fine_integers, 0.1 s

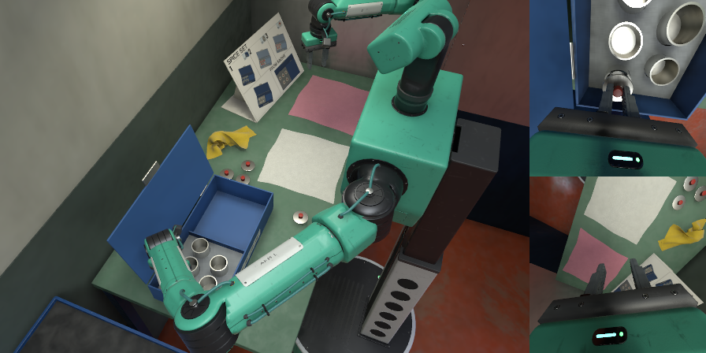R 382 -413 1221, -1 1 -100, 76 64 0, 44. L 543 394 953, -1 0 -100, -100 -1 1, 16. Base. Camera 84 794 2135, 24 -57 -78, -93 -37 -1
38214,-41341,122053,-13200,-28406,-30,4379,54281,39378,95318,22259,-22148,-108,1628,0,0,0

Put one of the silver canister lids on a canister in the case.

38201,-41343,122051,-13201,-28409,-27,4379,54286,39391,95088,22251,-22157,-94,1024,-7,-7,-2
